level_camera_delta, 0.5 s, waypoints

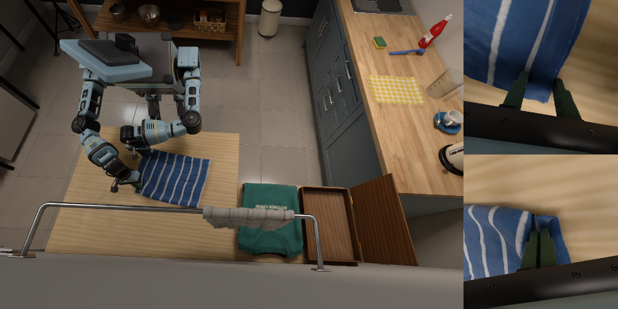R -446 1108 311, 26 94 -21, -97 26 -1, 2. L -447 1116 510, 8 100 0, -100 8 5, 38. Base. Camera 1131, 3 91 42, 100 -4 0

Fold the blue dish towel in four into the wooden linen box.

R500500500500500500498 L501502501500500499501 B464503500
